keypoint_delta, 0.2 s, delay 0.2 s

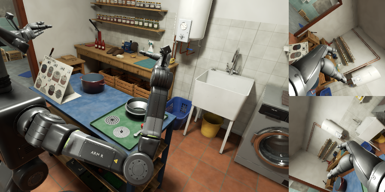R 53 191 770, -58 -15 80, 81 -1 58, 96, tips 15 -12 123, 21 106 124, 4 106 125, -13 107 122, -28 104 102. L -568 160 1069, 69 -17 71, 72 0 -70, 96, tips 15 12 123, 21 -106 124, 4 -106 125, -13 -107 122, -28 -104 102. Base. Camera 1591, 4 48 87, 100 -8 0

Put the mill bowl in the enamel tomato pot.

R502501500500500501500500501 L502500500500500501500499501 B510478408
